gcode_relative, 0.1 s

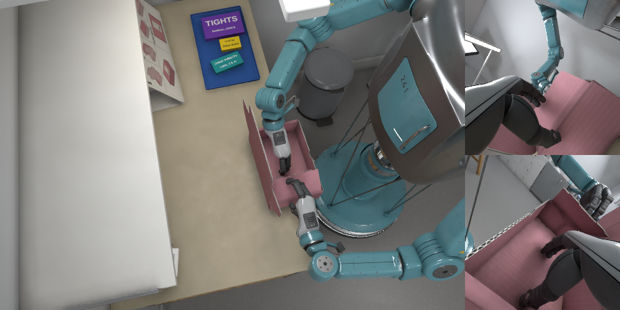R 429 -28 16, 0 2 -100, -4 100 2, 85, tips 16 -4 124, 22 96 125, 4 97 125. L 439 124 104, 20 -70 -69, 11 71 -69, 61, tips 15 -9 124, 21 -85 125, 4 -85 125. Base. Camera 641 353 1135, -5 -35 -94, -98 21 -2

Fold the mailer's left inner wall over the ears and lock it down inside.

T1 G91 G1 X0.0 Y0.0 Z0.0 A0.0 B0.0 C0.0 S70.0
T2 G91 G1 X2.5 Y-3.4 Z-4.6 A4.2 B-3.9 C1.4 S61.8
